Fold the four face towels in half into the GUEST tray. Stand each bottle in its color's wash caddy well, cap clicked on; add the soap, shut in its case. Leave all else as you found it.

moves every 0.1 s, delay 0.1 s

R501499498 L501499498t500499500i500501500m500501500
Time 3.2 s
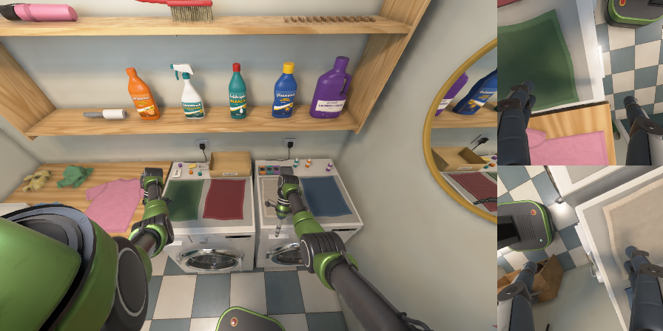C547 R542714356500600500527500596126t500425646i512574647m488574647e554631290 L388714368500600500472500404126t500575645i512426647m488426647e428639308

R500499500501499501500 L504498500501502499500
R499499502503497502500t500501500i500499500m500499500 L508498503501504499500
R497498505505493504500t500503501i500498501m500498501 L515497508502508497500t500497501i500502501m500502501
R495498508508489506500t500509503i500493502m500493502 L523497513503512496500t500493503i500505502m500505502
R493497511510486507500t500502501i500498501m500498501 L531496516504516494500t500496501i500503501m500503501
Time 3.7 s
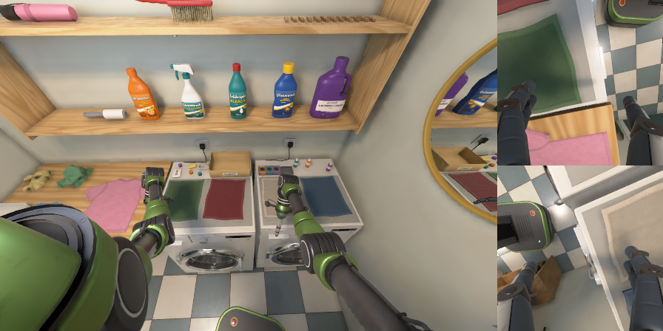C547 R539715359497600503522497598126t500427646i512572647m488572647e552633292 L389715370502600501467502405126t500573646i512428647m488428647e428640309

R491496512512483508500t500512504i500491503m500491503 L536495518505519493500t500487504i500510503m500510503
R490494513513482508500t500499498i500500499m500500499 L539493518505521493500t500501499i500499499m500499499
R490494512513481508500t500505501i500496501m500496501 L540493517505522493500t500490502i500508502m500508502
R490492511513480508500t500513502i500490502m500490502 L541493515505522493500t500505497i500498498m500498498
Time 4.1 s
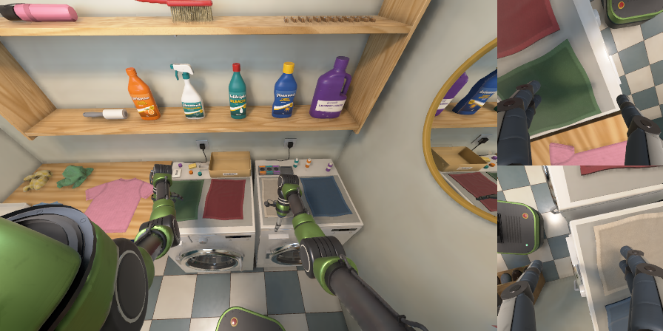C547 R538711361487598514505487599114t500435649i512566649m488566649e554632287 L401711373510599505451509413113t500564649i512434649m488434649e434638305

R490492509512480508500t500500498i500500498m500500498 L542493514505522493500t500502497i500500498m500500498
R491491508512479507500 L542492513505522493500t500503497i500499498m500499498
R491490507512479506500t500493496i500504497m500504497 L542492511505523493500t500499499i500501499m500501499
R491490505512479505500t500499498i500500498m500500498 L541491509504523494500t500497499i500503499m500503499
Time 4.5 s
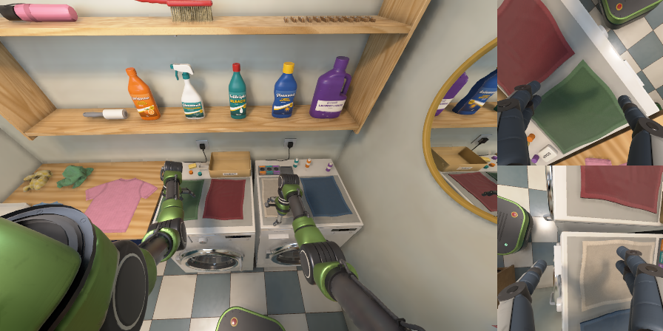C547 R534710367472593524482470594112t500436647i512565648m488565648e553637284 L418711381521598506428519434115t500567646i512434647m488434647e440643306

R492490504512479505500t500506501i500495501m500495501 L541491507504523495500t500491502i500507501m500507501
R492489502512479504500t500518502i500487502m500487502 L541490506504523495500t500497500i500502500m500502500
R493489501511478504500t500503501i500497501m500497501 L541491504504523495500t500492501i500506501m500506501
R493488499511478503500t500510501i500492501m500492501 L540490503504523495500t500484501i500512501m500512501
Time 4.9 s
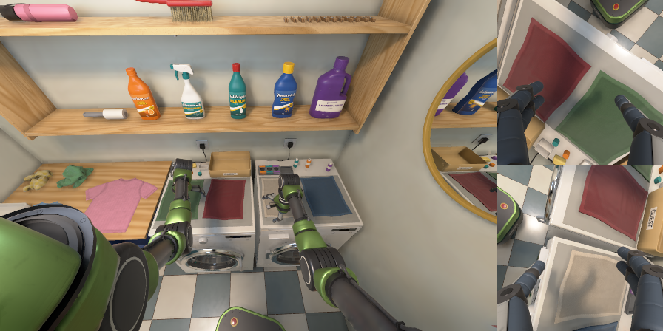C547 R531707369462588528464458583103t500441647i512561648m488561648e553639282 L430708384527596504415526454105t500561647i512439647m488439647e444644304

R494488499511478502500t500495498i500502498m500502498 L540490501504523496500t500498500i500502500m500502500
R494488497511478502500t500497498i500500498m500500498 L540490499504524496500t500489500i500509500m500509500
R495488496510478501500t500499499i500501499m500501499 L539490498504524497500t500505498i500496498m500496498
R496488495510478501500t500513500i500492501m500492501 L538489497503524497500t500502499i500498499m500498499
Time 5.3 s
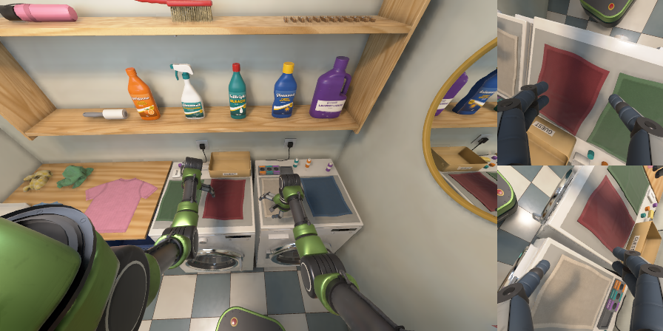C547 R528703369452583528446447565096t500444646i512557647m488557647e553642278 L444705385533594500407532480090t500553647i512445648m488445648e449646302

R497489493510478500500t500504500i500497500m500497500 L537489496503523497500i500498499m500498499
R499489493510477499500t500512500i500489500m500489500 L537489495503524498500i500502500m500502500
R499489492509477498500t500501499i500499499m500499499 L536490494504524498500i500501500m500501500
R500489491509477498500t500505500i500496500m500496500 L535489493504524498500
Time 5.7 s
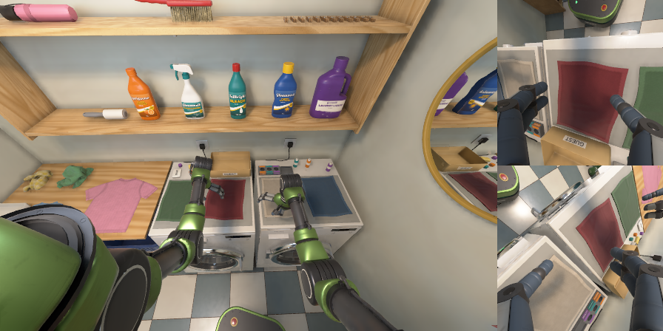C547 R526700367445580523431440541084t500450646i512552647m488552647e554644275 L457702384535594493407535508092t500554646i512445647m488445647e453647299

R501489490509478497500t500496499i500500499m500500499 L534489491504524498500t500491500i500506501m500506501
R503489489509478496500i500501500m500501500 L533489491504524499500t500498500i500504500m500504500
R504490489509478496500t500497500i500499500m500499500 L533489490504524500500t500497500i500503500m500503500
R505490489508478495500 L532489490504523500500t500488499i500511499m500511499
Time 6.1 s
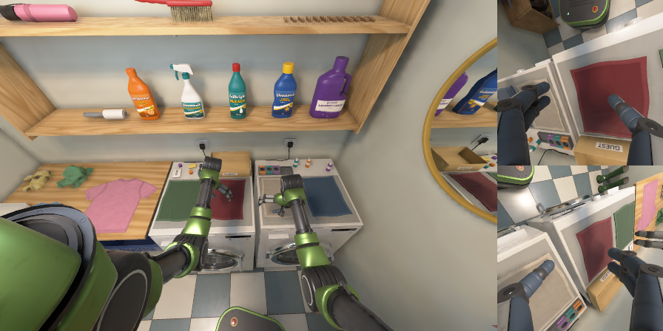C547 R526696364442580516421440515080t500452646i512549647m488549647e554646271 L468698382534593488414536536084t500550646i512449647m488449647e456649296

R506491488508478494500t500501500i500499500m500499500 L531489489504523500500t500498499i500503499m500503499
R507491488508478494500t500503500i500498500m500498500 L530489488504523500500t500498500i500502500m500502500
R508490488508478493500t500512499i500492500m500492500 L529489488505524501500t500502500i500501500m500501500
R509490488507478493500t500502500i500498500m500498500 L528489487505524501500
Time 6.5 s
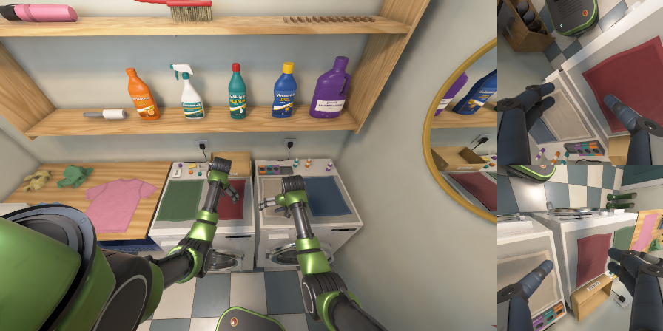C547 R528693360444582509417445487080t500451646i512548647m488548647e554648268 L479695378529594483428533561074t500546646i512454646m488454646e459650293

R510490488507478492500t500513499i500489499m500489499 L528488487505524501500i500501500m500501500
R512491488507478491500t500499500i500498500m500498500 L527488487505523501500t500497500i500502500m500502500
R513491488507479490500t500501500i500499500m500499500 L526488487505523502500t500488499i500509500m500509500
R514491488506479490500i500501500m500501500 L525488487506523502500t500498500i500502500m500502500
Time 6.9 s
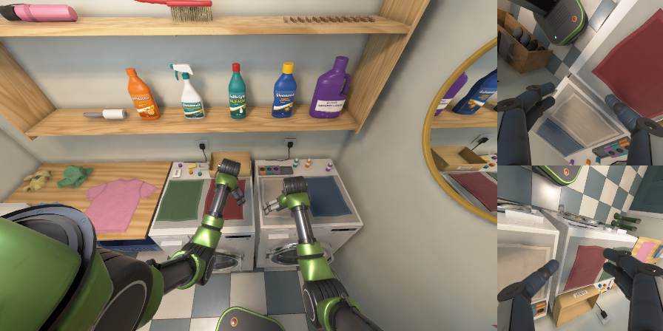C547 R532690357451587502420455461062t500461645i512540646m488540646e554650264 L489691374522596481448528581073t500546646i512455647m488455647e462652289

R515490489506479489500t500501500i500499500m500499500 L525487487506523502500t500487498i500511499m500511499
R516490489506480488500t500503500i500498500m500498500 L524487486507523502500t500501500i500501500m500501500
R517489489506480488500t500509499i500493499m500493499 L524487486507523503500t500499500
R517488489505480488500t500503500i500498500m500498500 L523487486507523503500i500500501m500500501
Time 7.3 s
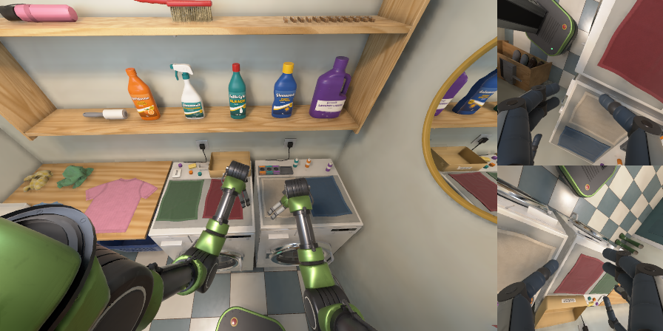C547 R537687353463593498427469439064t500460645i512541647m488541647e554652260 L497687370515597483471520594055t500536645i512463646m488463646e464653285

R518488489505481487500t500511498i500491499m500491499 L522486487507522503500t500499500i500501500m500501500
R519486491505481486500t500499500i500498500m500498500 L522486486507522503500t500497500i500503500m500503500
R520486491505482485500t500505500i500496500m500496500 L521486486508522503500t500489499i500508499m500508499
R520486491505483486500t500497501i500500501m500500501 L520486486508521503500t500497500i500502500m500502500
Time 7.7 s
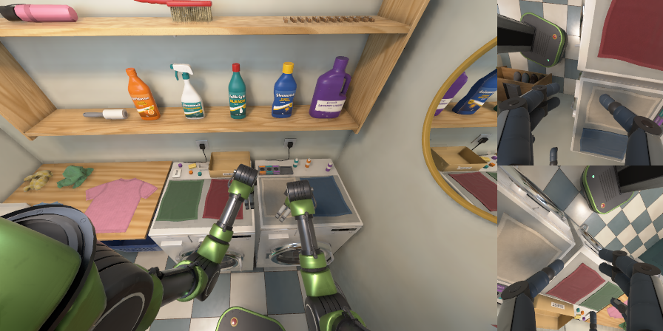C547 R543683350478597496440484422049t500468644i512534646m488534646e555653256 L504683366507599489497511599057t500537645i512463647m488463647e465654281

R519486492504484487500t500499501 L518487488508519503500t500490498i500509499m500509499
R516488493503487488500i500499500m500499500 L515489489506516503500t500503500i500500501m500500501
R512490495502490491500i500499500m500499500 L512492492505512502500t500503501
R507494497502494494500 L507494494503507501500i500497500m500497500
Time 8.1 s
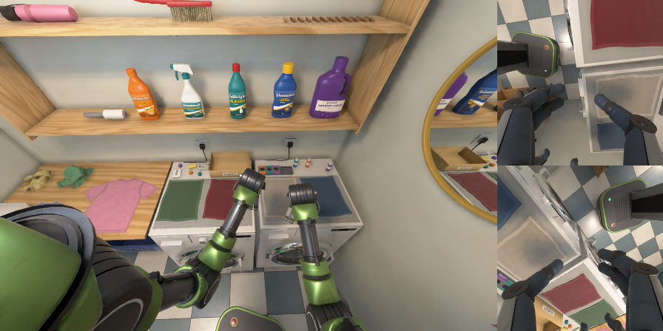C547 R551678347495600499455496411051t500466645i512534647m488534647e555654253 L511678362501600497520503598042t500529644i512470646m488470646e466655278

R504497498501497497500
hold
L500499499
hold
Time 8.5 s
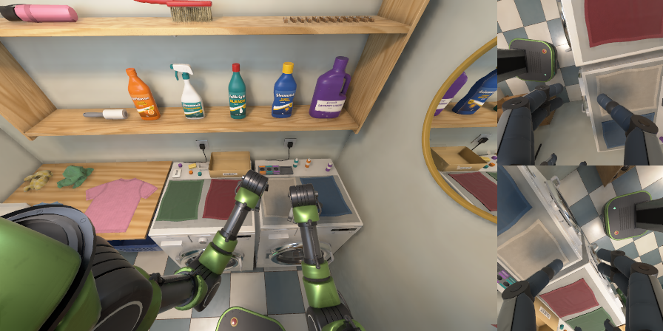C547 R553677347500600500460500408050t500466646i512533647m488533647e555655252 L513677361500600500526500596050t500534646i512467646m488467646e466655277

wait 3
R499499498 L500499498
hold
hold
R500499498
hold
hold
B501501501
B508505507
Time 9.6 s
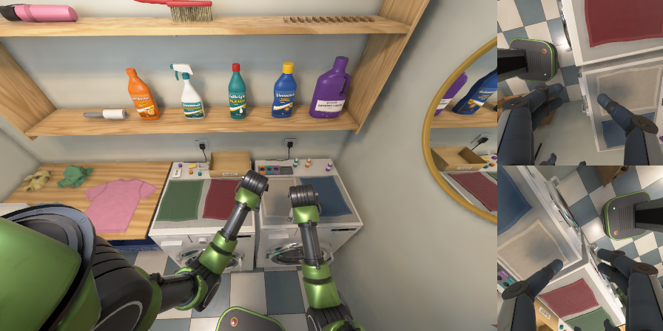C547 R553677346500600500460500408050t500466646i512533647m488533647e555655251 L513677361500600500526500596050t500534646i512467646m488467646e466655277

L499499499 B520513517
B533521527
B540525532
B541526533
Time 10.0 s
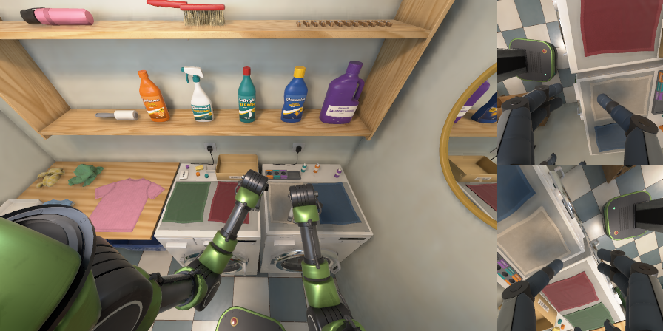C545 R548678358500600501461500408050t500466646i512533647m488533647e552657262 L508678371500600500525500597050t500534646i512467646m488467646e463657287

B536523530
B526517522
B512508511
hold
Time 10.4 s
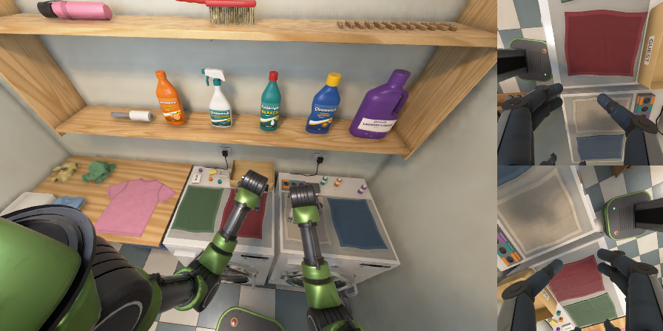C547 R551679346500600499460499408050t500466646i512533647m488533647e556656248 L511679360501600499526501597050t500534646i512467646m488467646e466657273

B498499500
B500500501
B503502502
B505503503
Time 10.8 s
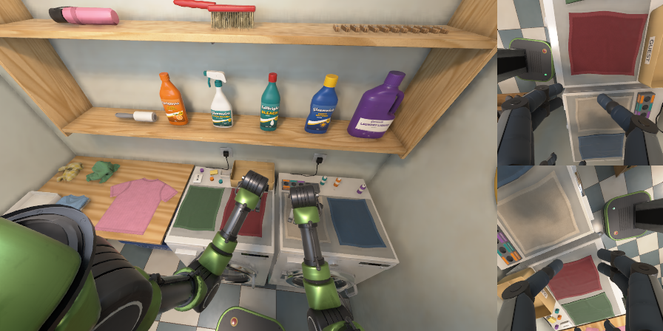C546 R549677348500600501462500408050t500466646i512533647m488533647e553656254 L508677361500600500525500597050t500534646i512467646m488467646e462656278

B506504504
B507504505
B507504505
B506504505
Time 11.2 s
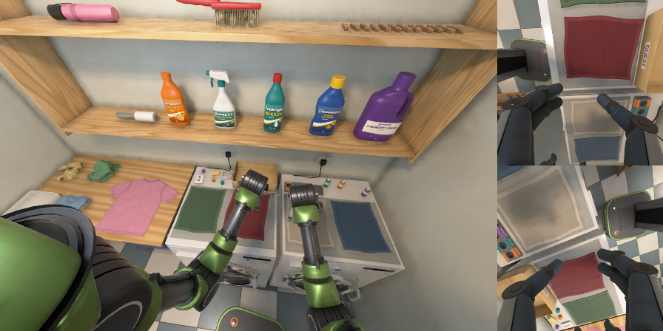C547 R550678348500600500460500408050t500466646i512533647m488533647e553656252 L510678362500600499526501597050t500534646i512467646m488467646e464657277

B506504506
B507504507
B509505507
B509506507
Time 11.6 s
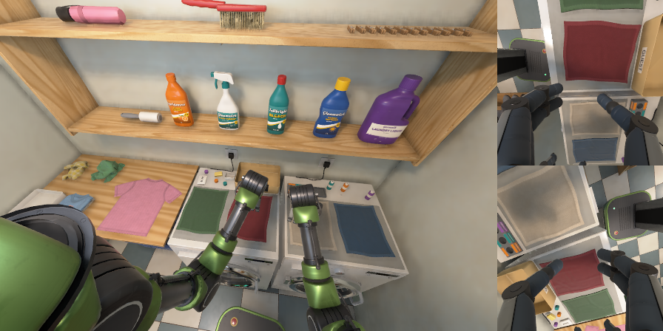C547 R551679349500600500460500408050t500466646i512533647m488533647e554657254 L511678363500600500526500597050t500534646i512467646m488467646e465657278

B509506507
B509506508
B510506508
B509505508
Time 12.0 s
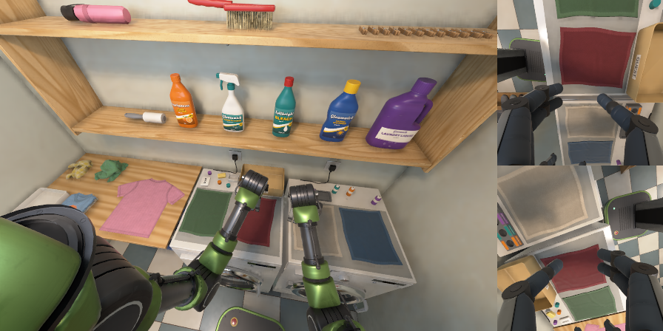C546 R549677350500600500460500408050t500466646i512533647m488533647e552655254 L509677364500600500526500597050t500534646i512467646m488467646e463655278

B509505507
B509505507
B509506507
B509506507
